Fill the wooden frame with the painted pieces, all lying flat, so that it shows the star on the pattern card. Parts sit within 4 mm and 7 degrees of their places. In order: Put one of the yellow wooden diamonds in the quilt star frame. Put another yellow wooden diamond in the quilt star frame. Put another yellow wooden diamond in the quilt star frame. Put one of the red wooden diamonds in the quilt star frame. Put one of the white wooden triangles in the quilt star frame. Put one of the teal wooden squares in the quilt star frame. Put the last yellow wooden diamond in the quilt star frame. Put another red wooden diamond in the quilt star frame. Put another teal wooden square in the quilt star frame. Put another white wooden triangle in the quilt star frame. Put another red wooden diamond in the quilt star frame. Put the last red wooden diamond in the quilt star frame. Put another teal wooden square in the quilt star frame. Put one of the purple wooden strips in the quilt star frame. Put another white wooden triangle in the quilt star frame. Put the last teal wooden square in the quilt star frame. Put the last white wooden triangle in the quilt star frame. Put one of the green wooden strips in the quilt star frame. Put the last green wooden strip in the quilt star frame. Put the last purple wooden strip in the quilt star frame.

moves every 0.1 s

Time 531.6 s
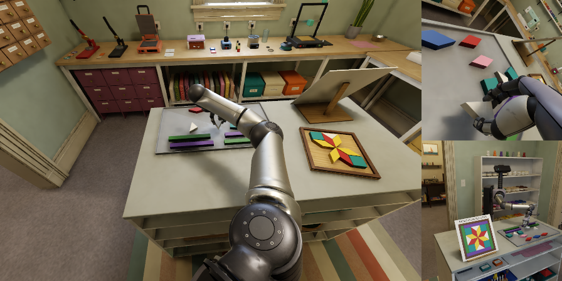C547 R504622396500600500591500542024t513520604i520557605m505558605r492534551e536582333 E450547

R459489441500476500500
R456495437499474500500
R455498436499473500500r500501498
R455500436499473500500
R455500436499473500500
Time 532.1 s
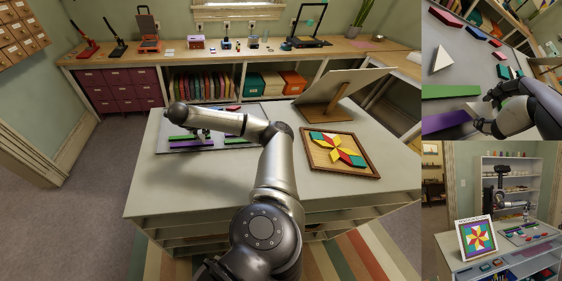C547 R487620372500600501570499571024t513520604i520557605m505558605r492535548e542581332 E450547

R454500435499474500500
R454500435499474500500r499501499e480497507
R454500435499473500500e474492508
R457500439499474500500e470487508
R460502444499477500500e468485508
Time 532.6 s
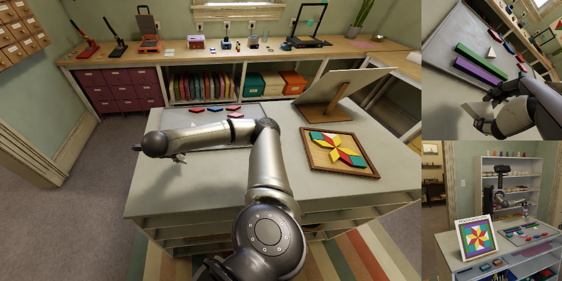C547 R466621342500600500534500594024t513520604i520557605m505558605r491536547e534579334 E450547

R467504453499481500500e469485506
R474505463499485500500
R483504476499490500500
R491502487
R497500495500498501500e498494501
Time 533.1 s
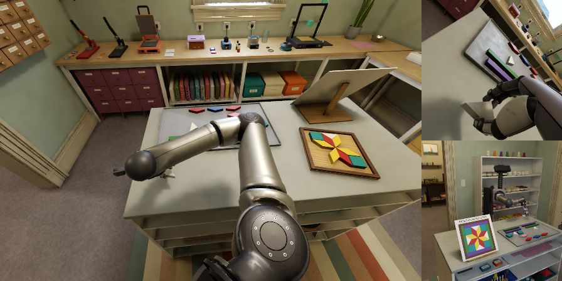C547 R458623330500600500517500598024t513520604i520557605m505558605r491536547e523576336 E450547

Re500493500
hold
hold
hold
B499499500
B496496500
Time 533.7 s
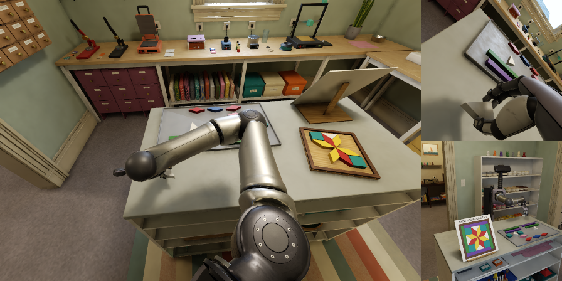C547 R458623330500600500517500599024t513521604i520557605m505558605r491536547e523574336 E450547

B491491500
B486486500
R502499499500500500500 B481481500
R502499499 B476476501
B472471501
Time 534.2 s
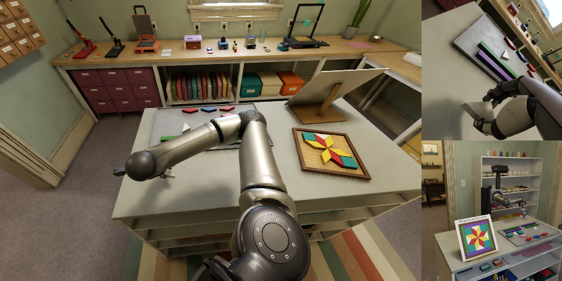C547 R458623330500600500517500599024t513520604i520557605m505558605r491536547e524574336 E450547

B468467501
B464464500
B461461501
B458457501
B454454501
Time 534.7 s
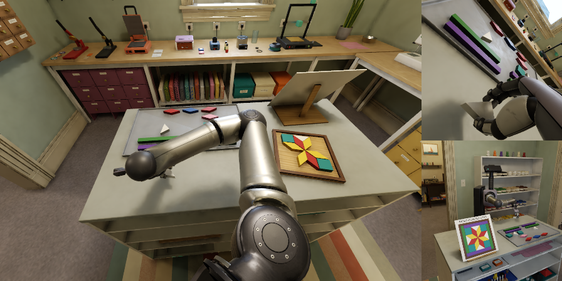C547 R458623330500600500517500599024t513520604i520557605m505558605r491536547e524574336 E450547

B452452501
B450450501
B449448501
Rt502509498i499495499 B447447501
B447446501
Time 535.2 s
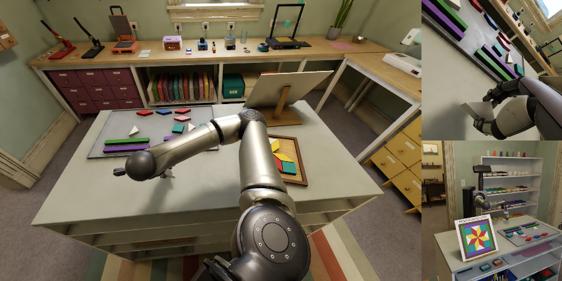C547 R458623330500600500517500599024t513521604i520557605m505558605r491536547e524574336 E450547

B446446501
B446446501
B447447501
B449448501
B450450501
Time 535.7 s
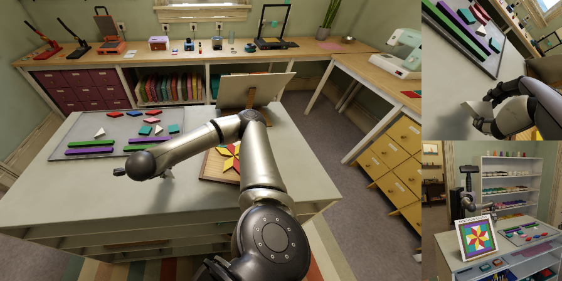C547 R458622330500600500517500599024t514521604i520557605m505558605r491536547e527574336 E450547

Rt500509498 B452452501
B455454501
B458457501
B461460501
B464464500
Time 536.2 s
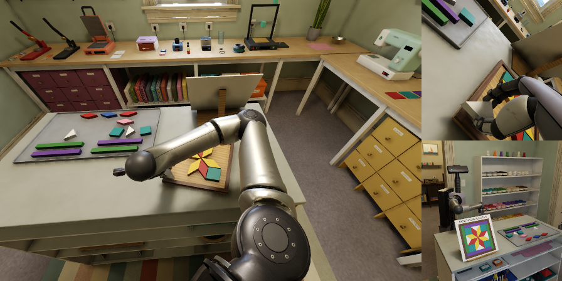C547 R458622330500600500517500599024t514521604i520557605m505558605r491536547e523574336 E450547

B468468500
B472472501
B476476501
B481481500
Rt499508498 B486486500
